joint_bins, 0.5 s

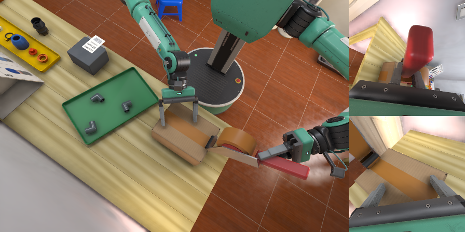R joints 95 23 -92 87 70 -43 33, 746 50 112, 58 53 -62, 67 -74 0, 110. L joints 104 62 -91 89 114 -37 43, 750 325 242, 71 -58 -41, 0 -58 81, 22. Torso joints 449. Base. Camera 1000 103 767, -36 -11 -92, -54 83 12

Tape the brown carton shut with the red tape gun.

128 128 128 129 128 128 129 255 114 136 140 122 151 129 109 0 128 128 128 128
